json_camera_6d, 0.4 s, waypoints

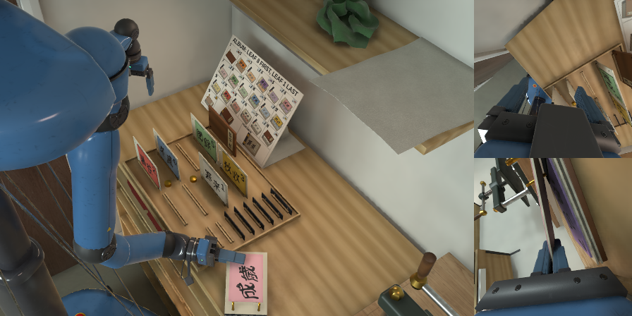R 11 288 1493, 98 19 -10, 0 47 88, 9. L -340 -234 1775, -1 70 72, 98 15 -14, 94. Base. Camera 2136, 1 -70 -72
{"right": {"position": [0.011, 0.288, 1.493], "rotation": [-0.209, 0.862, -0.462, -0.004, 0.472, 0.882], "gripper": 0.009}, "left": {"position": [-0.340, -0.234, 1.775], "rotation": [0.205, -0.701, 0.683, 0.979, 0.152, -0.138], "gripper": 0.094}, "base": [0.000, 0.000, 0.000]}

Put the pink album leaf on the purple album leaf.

{"right": {"position": [0.011, 0.288, 1.493], "rotation": [-0.215, 0.862, -0.460, 0.007, 0.472, 0.882], "gripper": 0.024}, "left": {"position": [-0.340, -0.234, 1.775], "rotation": [0.205, -0.701, 0.683, 0.979, 0.152, -0.138], "gripper": 0.094}, "base": [0.000, 0.000, 0.000]}
